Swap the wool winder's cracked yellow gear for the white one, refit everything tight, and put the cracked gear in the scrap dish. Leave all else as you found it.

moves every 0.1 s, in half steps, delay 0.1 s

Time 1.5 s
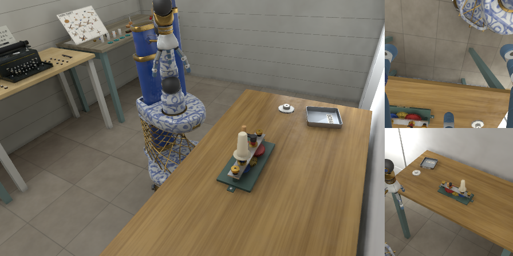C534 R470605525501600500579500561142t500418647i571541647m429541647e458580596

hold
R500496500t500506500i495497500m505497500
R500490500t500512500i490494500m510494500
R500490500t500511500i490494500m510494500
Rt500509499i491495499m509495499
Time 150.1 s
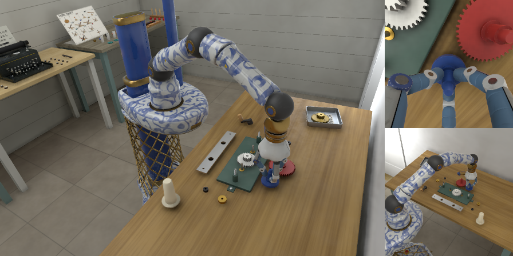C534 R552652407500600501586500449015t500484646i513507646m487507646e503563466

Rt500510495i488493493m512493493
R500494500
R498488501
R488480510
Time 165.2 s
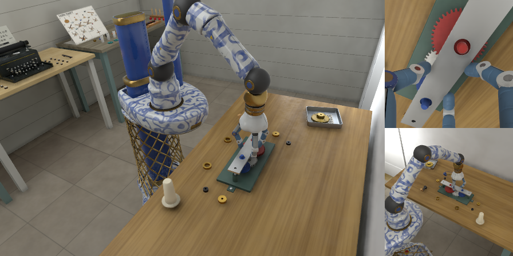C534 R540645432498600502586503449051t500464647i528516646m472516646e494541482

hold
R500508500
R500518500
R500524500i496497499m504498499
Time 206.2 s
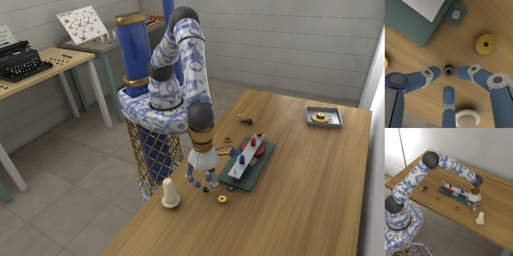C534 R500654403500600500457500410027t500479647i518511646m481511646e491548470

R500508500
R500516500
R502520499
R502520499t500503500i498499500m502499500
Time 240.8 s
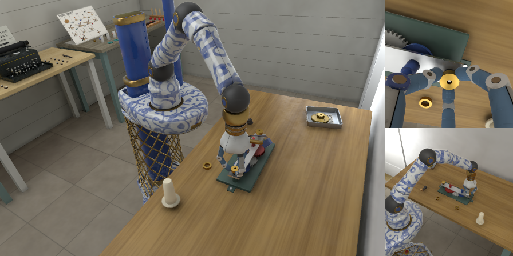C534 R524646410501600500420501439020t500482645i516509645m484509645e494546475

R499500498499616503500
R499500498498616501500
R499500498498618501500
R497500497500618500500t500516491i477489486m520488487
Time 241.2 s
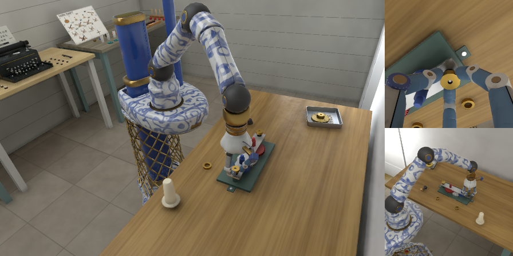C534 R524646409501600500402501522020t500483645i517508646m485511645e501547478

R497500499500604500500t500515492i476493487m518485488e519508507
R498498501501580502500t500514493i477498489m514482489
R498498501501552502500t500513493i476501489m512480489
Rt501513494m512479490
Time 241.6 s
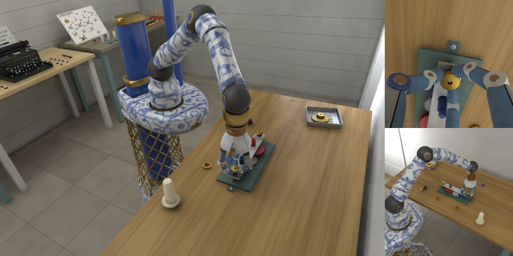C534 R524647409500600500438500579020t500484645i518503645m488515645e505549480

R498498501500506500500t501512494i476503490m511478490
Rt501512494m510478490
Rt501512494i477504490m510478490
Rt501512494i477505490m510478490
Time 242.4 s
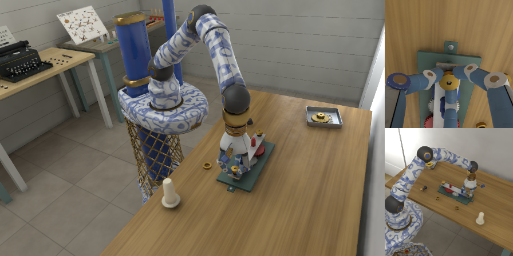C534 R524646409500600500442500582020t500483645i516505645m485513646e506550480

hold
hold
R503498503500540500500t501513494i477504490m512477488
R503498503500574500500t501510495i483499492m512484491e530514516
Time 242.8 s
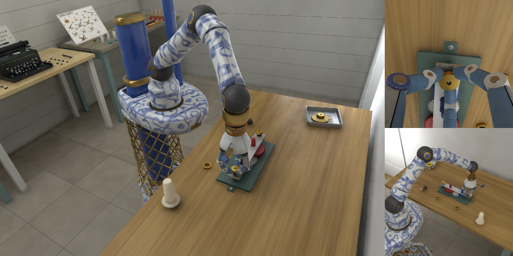C534 R524646409500600500445500583020t500483645i516506645m484512646e506550480

R503496503498556501500t500503499i494500498m504494498
R503496503498522501500t500499500i500501500m500501500e521510512
Rt500499500i499503500m498500500
Rt500499500i499503500m497500500
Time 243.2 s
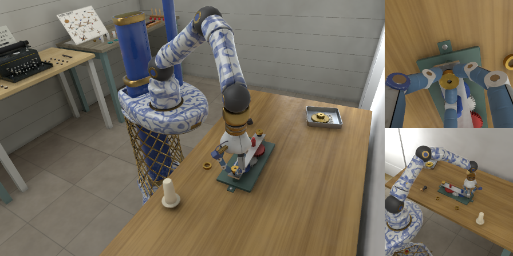C534 R524646409500600500474500596024t500481646i519504646m484513646e510552483

Rt500498499i500503499m497501500
Rt500498499i500504499m497501500
Rm499501500
R500496500t500499500
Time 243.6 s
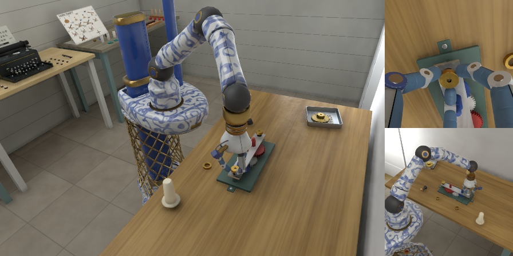C534 R524646409500600500474500597029t500479645i521508645m481514646e511552483

R500484500
R498472501500498500500t500497500i503502500m497501500e501494508
R487462512500480500500t500495501i504503501m496501500e493480517
R475462527500458500500t500495501i504504501m496500500
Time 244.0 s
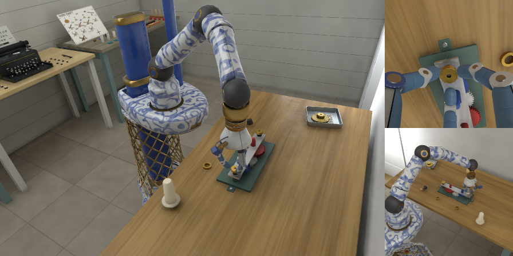C534 R524642410500600500472500596032t500477645i522510645m479514646e511551484

R456484541500436500500i502503501
R447514552503418501500t500498501i501502501m498500501
R442536556503408501500
R442546556502410499500
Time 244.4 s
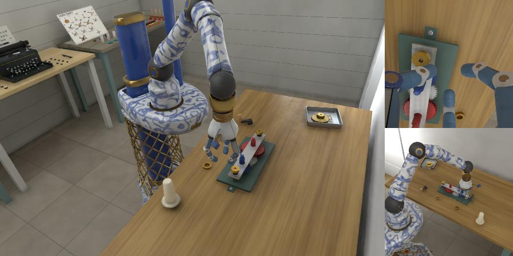C534 R513642420500600500422500563040t500472647i524514647m476515647e501540490

R447550552500418500500
R456548546500428500500
R470536531500448500500
R481524519503470501500
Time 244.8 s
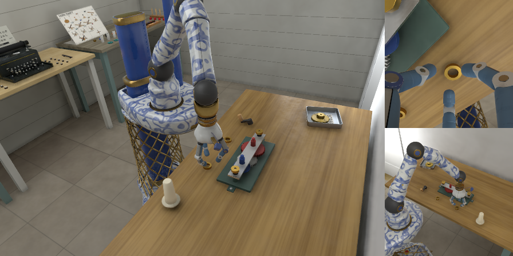C534 R504652429501600500402501519041t500472647i525514647m475515647e495536490

R492512509503486501500
R499504503500496500500
hold
hold
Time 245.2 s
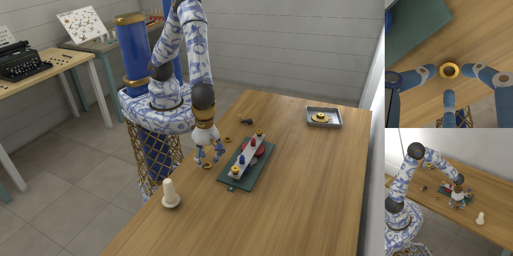C534 R502654431500600500400500510041t500472647i525514647m475515647e494536489

R499508498
R499516498
R500520500
R500520500t500503500i497499500m503498500
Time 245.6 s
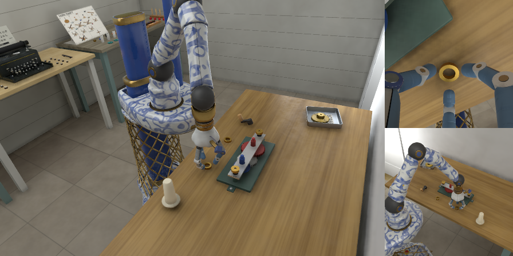C534 R502656431500600500400500510041t500472647i525514647m475515647e494537488

R500516500t500503499i497498499m503498499
R500510500t500505499i494497498m506496498
R500506500t500504500i496498500m504497500
R500502500t500504501
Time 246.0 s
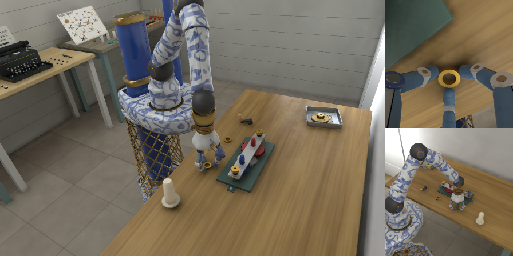C534 R502659431500600500401500510031t500476646i520512646m480512646e495538487

Rt500501500i498499500m502499500
Rt500502499i496498498m504498498
R500496500
R502488499500498500500t500505498i494497498m506497498
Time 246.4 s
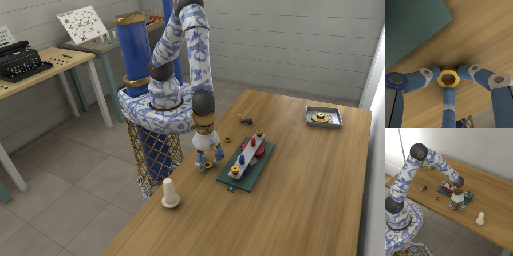C534 R502659431500600500401500510028t500478646i519511646m481511646e495538486

R510478497500490500500
R519470494500478500500i495497499
R538456488500458500500t500504499
R555444481500440500500i495497498
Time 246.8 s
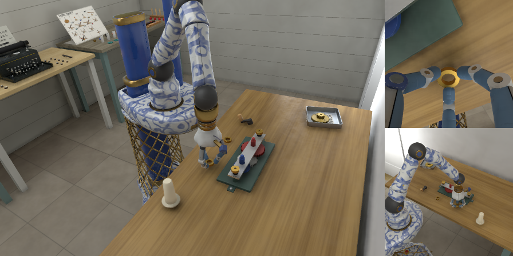C534 R507653429500600500400500493027t500479646i519511646m481511646e494536489

R566438477500426500500
R572440475502420499500
R574446475502416499500
R572458475500418500500
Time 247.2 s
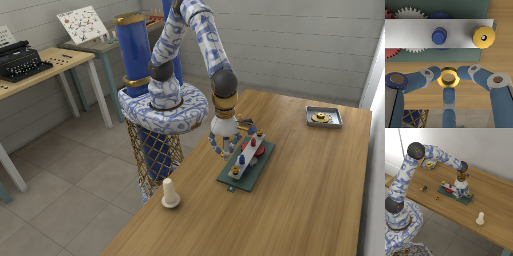C534 R522640425500600501421500438027t500479646i519510646m482511646e494537489

R559482481499434498500
R542508487499454498500
R520520491499476498500
R506520498
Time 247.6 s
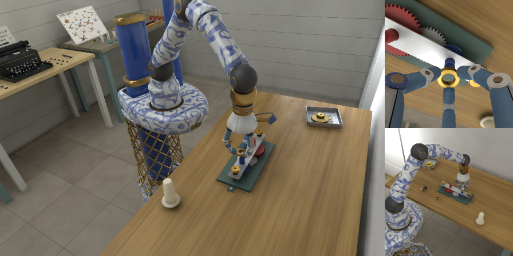C534 R531640421500600500449500414027t500479646i519510646m482511646e497540485

R500512500
hold
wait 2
R500502500
R500506500m505496498
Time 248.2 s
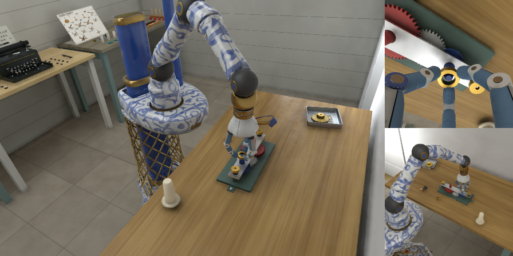C534 R531641421501600500449500414027t500479646i519510646m482511646e497540485

R500510500
R500512500
R500508500
hold
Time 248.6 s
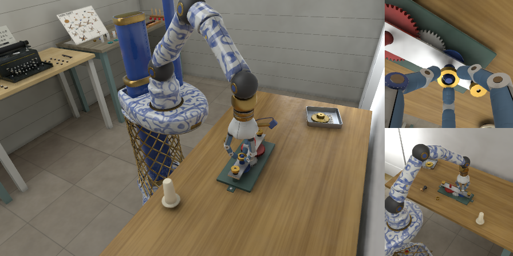C534 R531644421501600500449500414027t500479646i518510646m481510646e498541484

hold
R500512500
R500524500t500503499i496498498m504497498
R500520500t500501500i499499500m501499500
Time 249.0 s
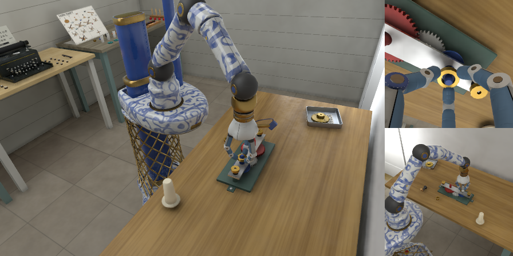C534 R531645421501600500449500414027t500479646i518510646m481510646e498542484

R498510501t500499500i501500500m499500500
Rt500499500i501501500m499501500
R500500500t500498500i502501500m498501500
Rt500498500i502501500m498501500
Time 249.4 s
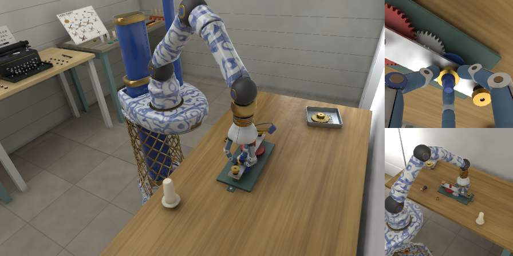C534 R531648421501600500449500414029t500477647i520511647m480511647e499543483

Rt500495500i504503500m496503500
hold
Ri503502500
hold
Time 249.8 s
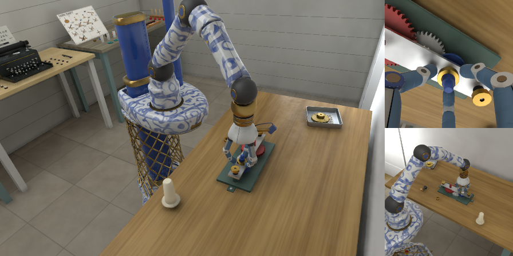C534 R531648421501600500449500414038t500473647i523513647m477513647e499543483

R500490500
R500478500
R500466500
R499458503500498500500
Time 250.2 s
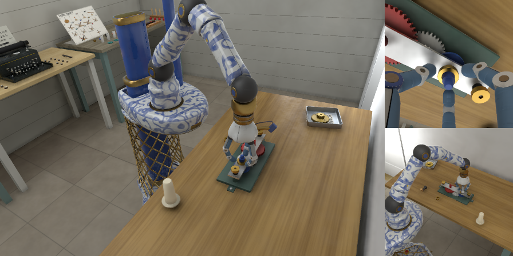C534 R531645421501600500449500414040t500472647i524514647m476514647e498542483

R495462525500484500500
R492474549501468502500
R489494573501454502500
R488512588502444499500
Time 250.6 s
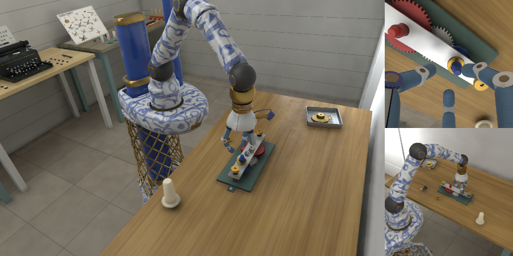C534 R530638427500600500459500409041t500472647i524514647m476514647e494537489

R486524595502440499500
R487532592502440499500
R487536590501440502500
R488538588501442502500
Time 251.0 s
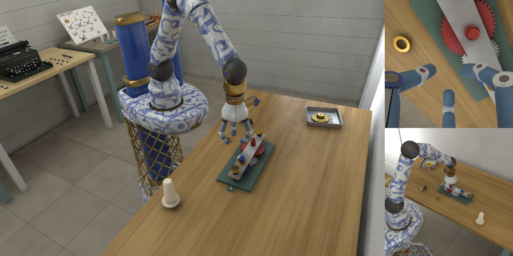C534 R527643446501600500501500400041t500472647i524514647m476514647e488530497

R489538583502448499500
R489536573502454499500
R491528551503466501500
R496520533502480499500
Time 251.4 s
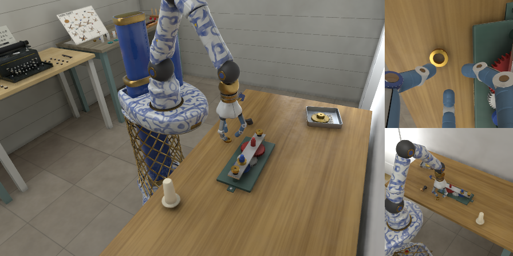C534 R524651463501600500540499408041t500472647i524514647m476514647e486528501

R499512515502490499500
hold
hold
hold
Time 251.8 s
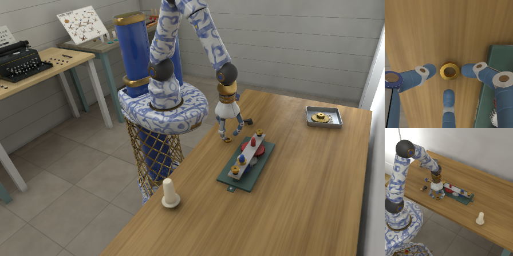C534 R524654468500600500549500413041t500472647i524514647m476514647e486528502

hold
hold
R499500498
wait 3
R502508499
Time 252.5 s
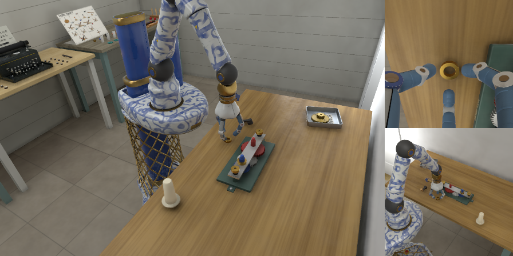C534 R524654468500600501549500413041t500472647i524514647m476514647e486528501

R502518499
R502522499
R500520500t500503500i498499500m503498500
R498516501t500503499i497498499m503498499
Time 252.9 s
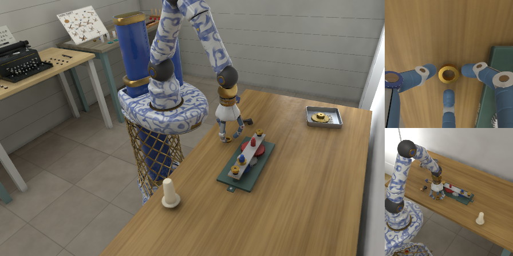C534 R524657467500600501549500413041t500472647i524514647m476514647e488529500

R500510500t500505498i494496498m506496498
R500504500t500501500i499500500m501500500
Rt500503499i497498499m504498499
hold
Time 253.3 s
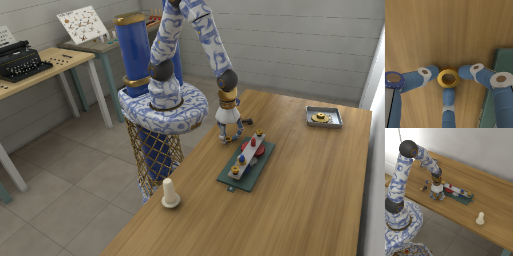C534 R524660467500600501549500413031t500476646i520512645m480511646e490530498

Rt500503499i497498499m504498499
Rt500502501i502501501m498501501
Rt500500501i499500500m501499500
Rt500501500i496498499m504497499
R500496500t500501499m504497498
R501490497t500503499i496497499m505498499
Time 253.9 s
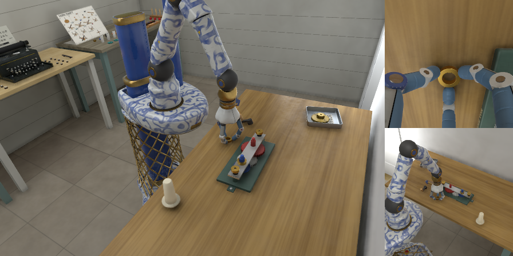C534 R524660467500600501549500413028t500478646i520511646m481511646e490530498

R506478492
R514468483
R526456469m504498498
R538446454i495498498
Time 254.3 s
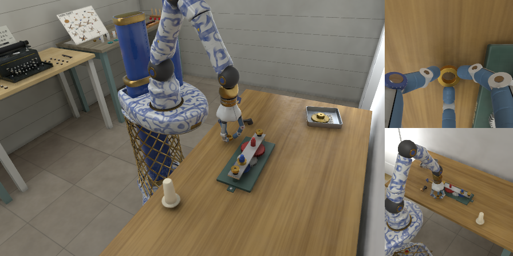C534 R525655466500600501549500413027t500478646i519511646m482510646e488529500

R546440446
R549442443
R552448437
R550458438
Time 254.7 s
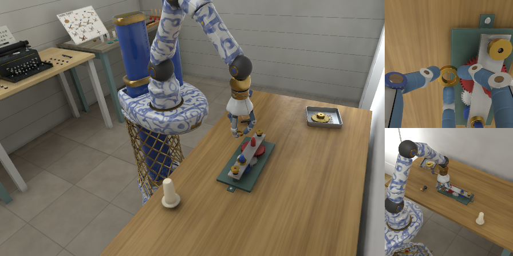C534 R536642454500600501549501413027t500478646i519511646m482510646e490531497

R541482451
R529508466
R515520483
R505520494
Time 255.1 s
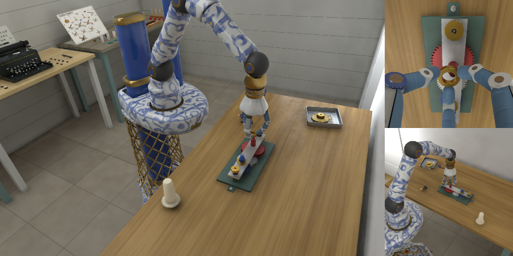C534 R544639445500600501549501413027t500478646i519511646m482510646e494535493

hold
R501504502m503497499
hold
hold
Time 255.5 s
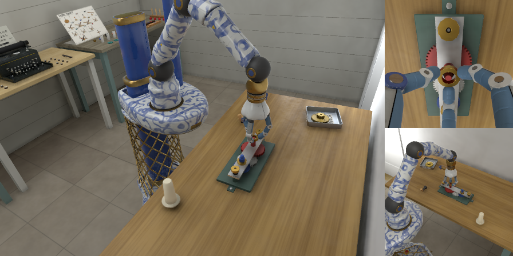C534 R545641444500600501549500413027t500478646i519511646m482510646e495536491

R497502497
R496506495
R497510497i497497499m504498498
R499510498
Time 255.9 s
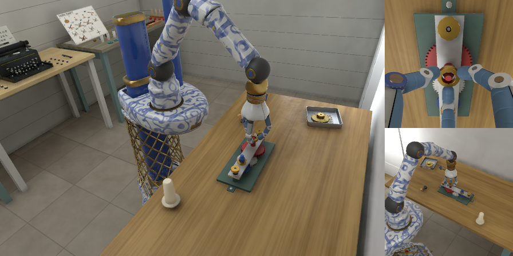C534 R544642443500600501549500413027t500478646i519511646m482510646e495536491

R500506500
hold
hold
hold
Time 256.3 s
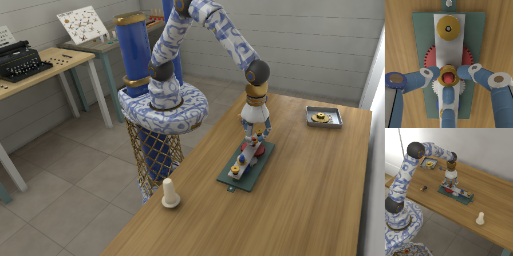C534 R544644443500600501549500413027t500478646i519510646m482510646e496536490

R500512500
R500524500t500502499i497498499m502498499
R500520500t500501500i499499500m501499500
R500510500t500499500i501500500m499500500
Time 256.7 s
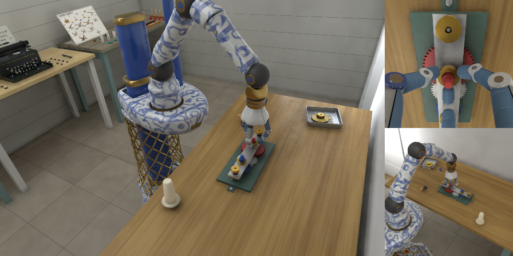C534 R544647443500600501549500413027t500477646i520510646m482510646e497537490

Rt500499500i501501500m499501500
Rt500498500i502501500m498501500
Rt500497500i502502500m498502500
Rt500497500i503502500m496503500
Rt500497500i503502500m496503500
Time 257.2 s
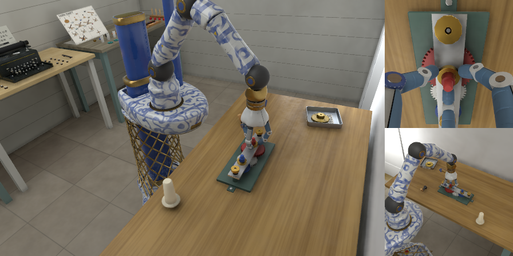C534 R544648443500600501549500413032t500475646i522511646m480511646e497538489

Ri502502500
R498490501
R498478501m499501500
R499464498
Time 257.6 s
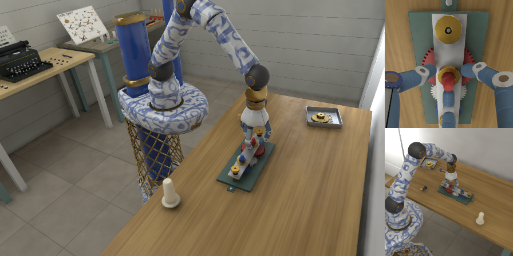C534 R544646443500600501549500413040t500472646i524514646m476514646e496537490

R501458504498502501500
R501462529496510495500
R500472561492518488500t500502500i498499500m502499500
R500486586490524482500t500503499i496498499m503498499
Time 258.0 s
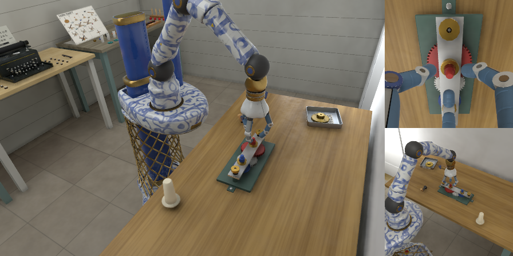C534 R544639446502600499546498411040t500472646i524514646m476514646e493534494

R501500602491528478500t500502500i499499500m501499500
R502510606491530478500t500502499i498498499m502499499
R500516605493530477500t500503499i496497499m504498499
R502520604494528475500t500501500i499500500m501500500
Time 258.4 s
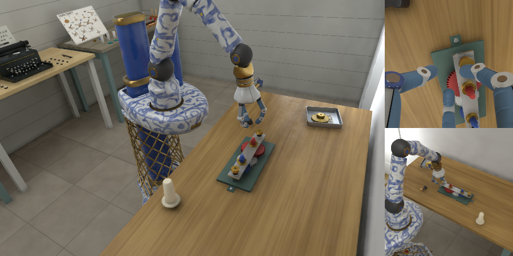C534 R545639466516598490527486405035t500475646i522512646m478513646e484525508

R500522601494528475500t500502500i496498499m503498499
R500520586495524478500t500498501i503502501m498501501
R501518569499518484500
R502518558500516485500
